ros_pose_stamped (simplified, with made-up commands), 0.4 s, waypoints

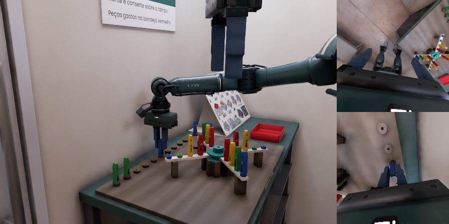R 534 -455 57, 0 0 -100, 85 -53 0, 18. L 416 34 362, 0 0 -100, 0 -100 0, 110. Base. Camera 492 433 387, 2 -97 -23, -100 -1 -1
right_pose: {position: {x: 0.5339, y: -0.4551, z: 0.0574}, orientation: {x: 0.874, y: 0.486, z: -0.001, w: 0.001}}
right_gripper: {position: 0.0183}
left_pose: {position: {x: 0.4156, y: 0.0340, z: 0.3620}, orientation: {x: 1.000, y: 0.001, z: 0.001, w: 0.000}}
left_gripper: {position: 0.1100}
base: {forward: 0.0000, left: 0.0000, turn_left: 0.000}

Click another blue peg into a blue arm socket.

right_pose: {position: {x: 0.5341, y: -0.4550, z: 0.0581}, orientation: {x: 0.874, y: 0.487, z: 0.000, w: 0.001}}
right_gripper: {position: 0.0000}
left_pose: {position: {x: 0.4153, y: 0.0336, z: 0.3621}, orientation: {x: 1.000, y: 0.001, z: 0.001, w: 0.000}}
base: {forward: -0.0003, left: -0.0003, turn_left: 0.000}
